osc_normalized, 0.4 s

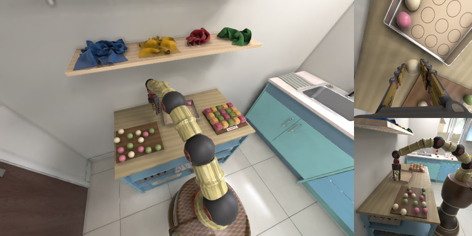R 814 135 949, -1 0 -100, -87 -49 1, 42. Base. Camera 55 171 1742, 60 -19 -77, -29 -96 0

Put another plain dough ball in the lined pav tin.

[0.150, -0.499, -0.058, 0.002, -0.008, -0.012, 0.36, 0.000, 0.000, 0.000]
